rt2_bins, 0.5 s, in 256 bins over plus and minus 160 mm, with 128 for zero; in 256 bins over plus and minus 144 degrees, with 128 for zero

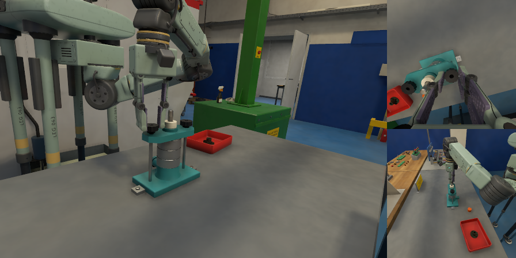R 612 -203 163, 0 0 -100, -55 -83 0, 29. Base. Camera 899 -559 273, -44 86 -27, 88 47 7

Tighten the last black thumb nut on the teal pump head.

0 128 128 128 128 128 74 255 128 128 128
